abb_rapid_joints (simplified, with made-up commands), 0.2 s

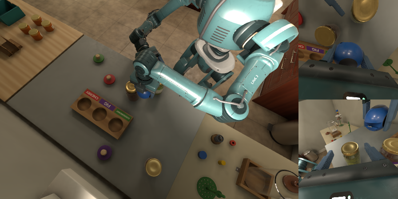R joints 28 29 -36 109 -82 60 -53, 406 15 999, -3 96 -27, 100 3 0, 96. L joints 86 25 -78 84 -95 100 -88, 512 102 1020, 0 0 -100, -56 83 0, 66. Torso joints 416. Base. Camera 641 341 1571, -22 -33 -92, -88 47 4
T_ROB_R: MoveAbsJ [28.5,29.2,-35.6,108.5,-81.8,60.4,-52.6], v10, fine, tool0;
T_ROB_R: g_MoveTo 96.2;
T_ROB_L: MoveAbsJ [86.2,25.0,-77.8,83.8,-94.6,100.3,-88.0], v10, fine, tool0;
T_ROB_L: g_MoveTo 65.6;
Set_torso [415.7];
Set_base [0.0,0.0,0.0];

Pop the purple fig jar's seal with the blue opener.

T_ROB_R: MoveAbsJ [34.5,27.4,-33.8,98.2,-75.2,67.2,-58.6], v300, fine, tool0;
T_ROB_L: MoveAbsJ [87.2,22.5,-78.0,76.3,-95.6,100.1,-85.6], v150, fine, tool0;
T_ROB_L: g_MoveTo 54.0;
